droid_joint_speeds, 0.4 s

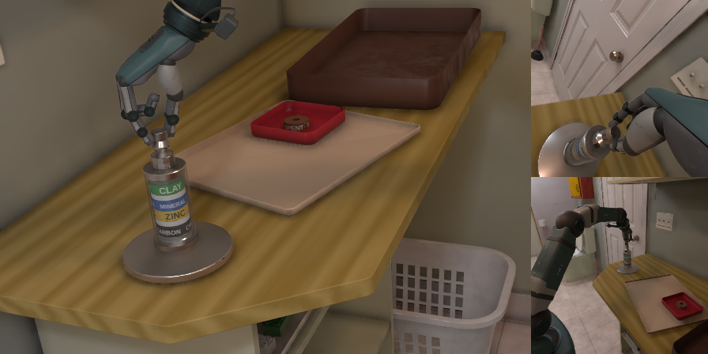R joints -17 36 63 44 0, 724 221 189, 0 0 -100, 95 30 0, 4, tips 6 32 125, 24 58 126, 6 44 76. Torso joints 530. Base. Camera 374 1159 565, 20 -89 -42, -98 -17 -10

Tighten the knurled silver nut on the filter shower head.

[0.00, 0.00, 0.00, 0.00, 0.00, 0.91, -0.024, -0.036, 0.001, 0.007, 0.038, 0.008, 0.000, 0.000, 0.000, 0.000, 0.000, 0.000, 0.000]
